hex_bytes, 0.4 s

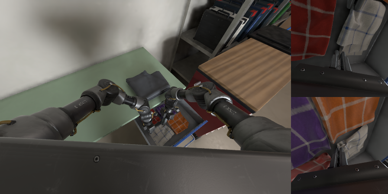R 145 817 260, -23 81 -53, 50 -37 -78, 3. L 39 820 193, 19 93 -32, 49 -37 -78, 9. Base. Head 3 58. Camera 1512, 0 85 53, 100 0 0

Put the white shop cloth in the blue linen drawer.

7FD7E17DC80A7E87EDCF07F47FA7B97FF8097E9D10800800800800800
